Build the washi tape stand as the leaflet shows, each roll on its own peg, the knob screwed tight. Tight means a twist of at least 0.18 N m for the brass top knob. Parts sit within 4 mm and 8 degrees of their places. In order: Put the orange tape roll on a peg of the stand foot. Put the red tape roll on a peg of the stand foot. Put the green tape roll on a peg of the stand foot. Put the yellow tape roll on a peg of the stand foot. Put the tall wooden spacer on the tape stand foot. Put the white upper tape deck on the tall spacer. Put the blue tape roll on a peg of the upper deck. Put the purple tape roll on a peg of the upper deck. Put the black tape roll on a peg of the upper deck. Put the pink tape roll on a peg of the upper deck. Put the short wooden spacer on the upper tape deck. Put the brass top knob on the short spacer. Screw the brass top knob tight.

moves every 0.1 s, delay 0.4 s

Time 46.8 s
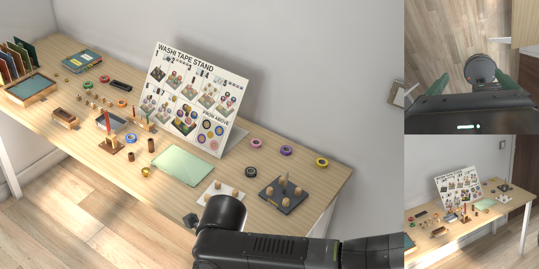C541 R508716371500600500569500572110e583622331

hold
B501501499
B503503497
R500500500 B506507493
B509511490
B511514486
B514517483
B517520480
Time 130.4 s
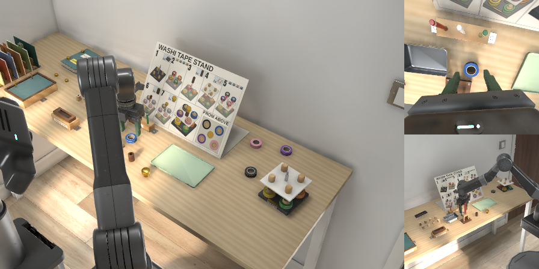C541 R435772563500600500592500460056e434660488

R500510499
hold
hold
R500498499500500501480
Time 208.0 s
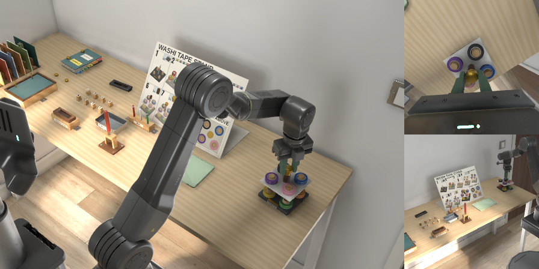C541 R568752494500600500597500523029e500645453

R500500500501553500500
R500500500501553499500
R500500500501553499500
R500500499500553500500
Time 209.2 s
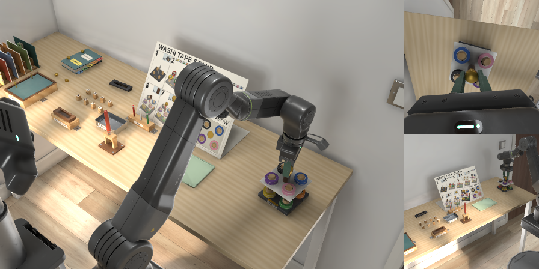C541 R568752494500600500447500415029e500645453

R500500499500553499500
R500500499500553499500
R500500499500549499500
R500500499500531499500
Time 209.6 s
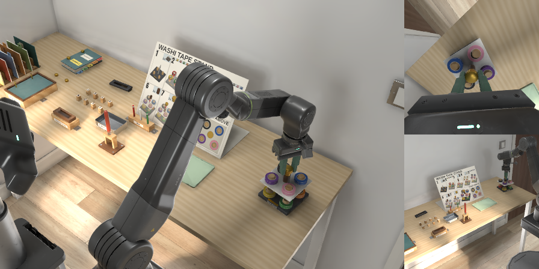C541 R568752494500600500403500477029e500645453

hold
R499499499500502499500
hold
hold
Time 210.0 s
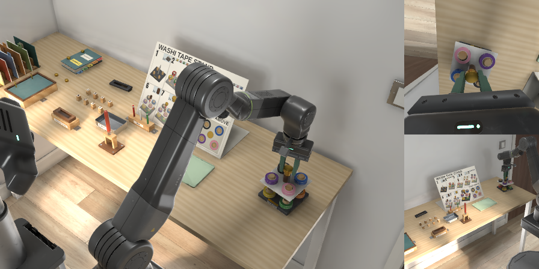C541 R568752494500600500412500547029e500645453

R499499499500500500510
hold
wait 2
R500499499500496499500
R500500499500476499500
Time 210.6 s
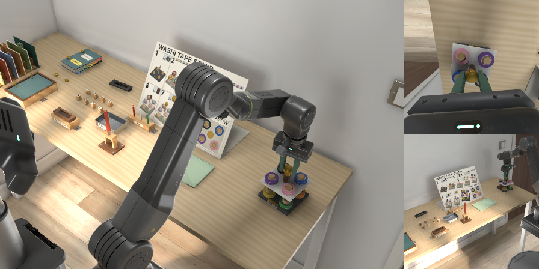C541 R568752494500600500414500552029e500645453

R499500500500455500500
R499499500500445500500
R499499500500443500500
R499499499500443500500
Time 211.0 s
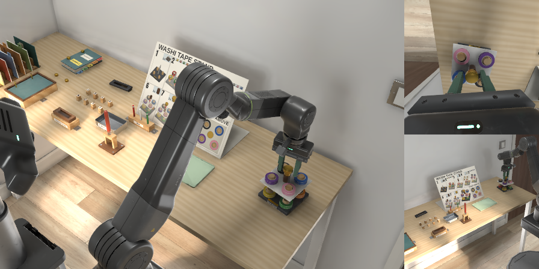C541 R568752494500600500413500550039e500645453

R499499500500443500500
R499499500500443500500
R499499500500443500500
R499500499500443500500
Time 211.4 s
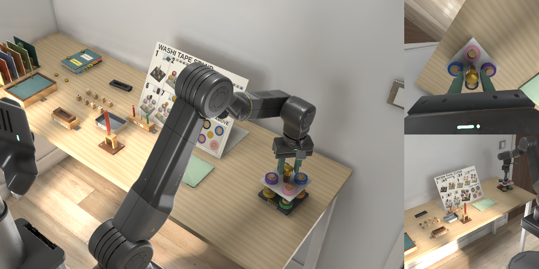C541 R568752494500600500403500478039e500645453

R499500499500443500500
R499499499500443500500
R500499500500443500500
R500499500500443500500
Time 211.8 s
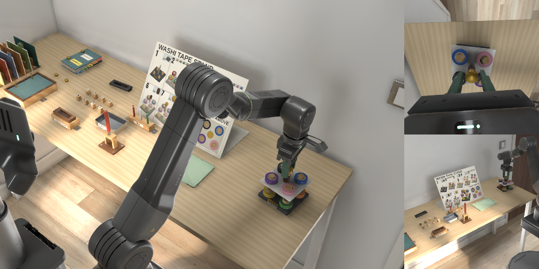C541 R568752494500600500452500412039e500645453

R499499499500443500500
R499499499500443500500
R499499499500443499500
R499500500500443499500
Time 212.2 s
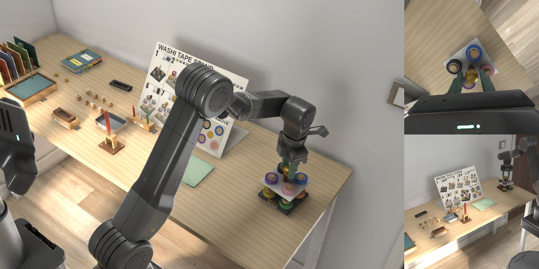C541 R568752494500600500535500406039e500645453

R499499500500443500500
R499499500499443500500
R499499499500443500500
R499500499500443500500
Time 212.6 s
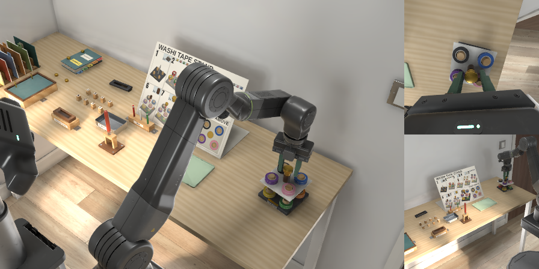C541 R568752494500600500593500464039e500645453

R499499499500443500500
R499499500500443500500
R499499500500447500461
R499499499500466500500
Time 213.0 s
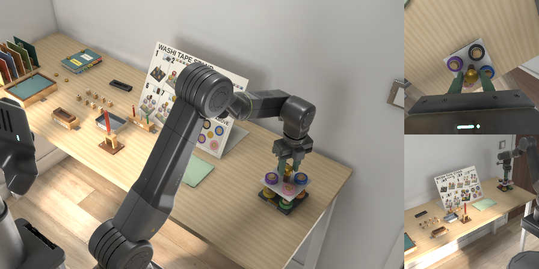C541 R568752494500600500589500546039e500645453

hold
hold
R499500499500500500500
hold
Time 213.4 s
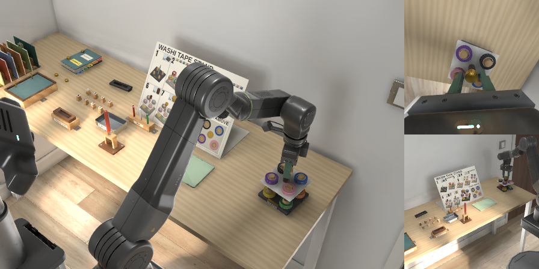C541 R568752494500600500526500597039e500645453

hold
hold
R499500499500522500500
R499500499500544500500
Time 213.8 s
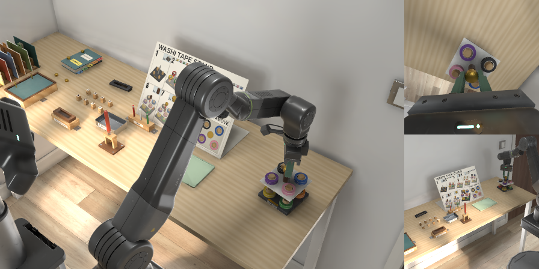C541 R568752494500600500515500599029e500645453

R499500499500553500500
R499500499500554500500
R499500499500554499500
R500500500500553499500
R500500500500553500500
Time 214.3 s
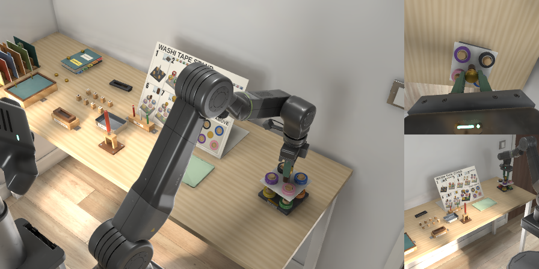C541 R568752494500600500553500584029e500645453

R500500500500554500500
R500500500500554499500
R500500500500553499500
R500500500500553499500
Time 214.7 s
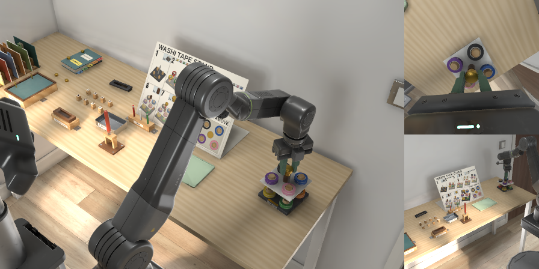C541 R568752494500600500598500521029e500645453

R500500499500554499500
R500500499500554499500
R500500499500553499500
R500500499500553499500
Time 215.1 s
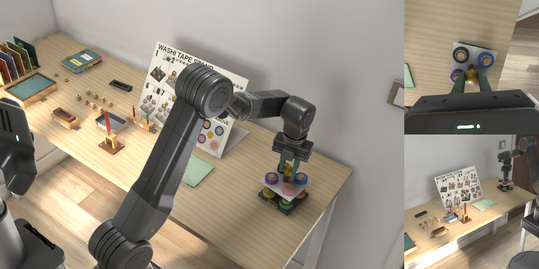C541 R568752494500600500583500445029e500645453

R500500499500554499500
R500500499500554500500
R500500499500553500500
R500500499500553500500
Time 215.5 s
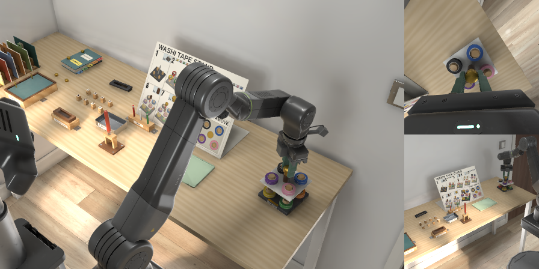C541 R568752494500600500519500402029e500645453

R500500499500552500500
R500500499500547500500
R500500499500541500500
R500500499500538500500
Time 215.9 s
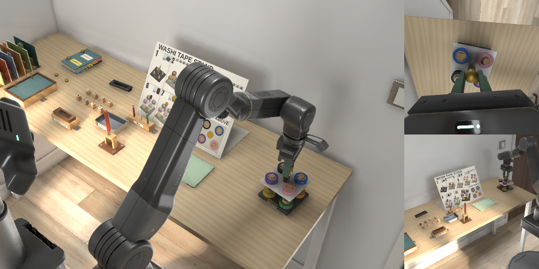C541 R568752494500600500443500418029e500645453

R500500499500538500500
R500500499500538500500
R500500499500538500500
R500500500500539499500
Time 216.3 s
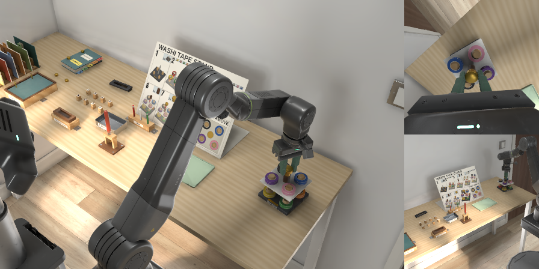C541 R568753494500600500404500471029e500645453

R500500500500537499500
R500500500500524500500
R500499500500509500500
hold
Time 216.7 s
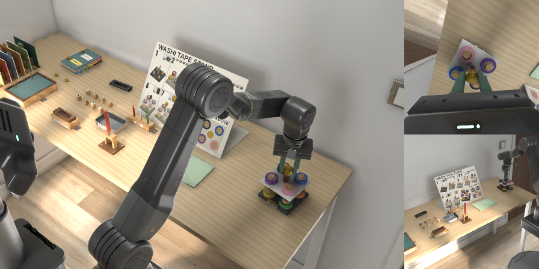C541 R568753494500600500403500525029e500645453

hold
R500500499500501499521
hold
hold
